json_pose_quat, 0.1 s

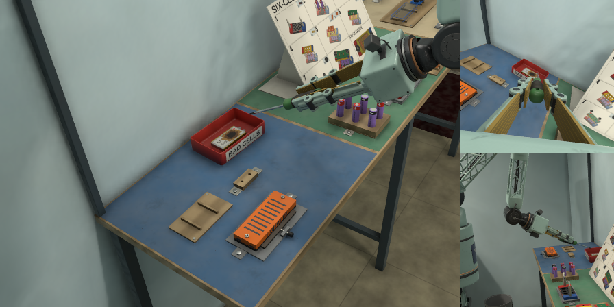R 669 -217 154, 83 21 -51, 33 -93 15, 30. Base. Camera 186 601 771, 52 -58 -63, -78 -61 -8
{"arm": {"position": [0.669, -0.217, 0.154], "rotation": [0.018, -0.850, -0.184, -0.493], "gripper": 0.030}, "base": [0.000, 0.000, 0.000]}

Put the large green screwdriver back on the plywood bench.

{"arm": {"position": [0.653, -0.243, 0.131], "rotation": [0.028, -0.820, -0.175, -0.544], "gripper": 0.000}}
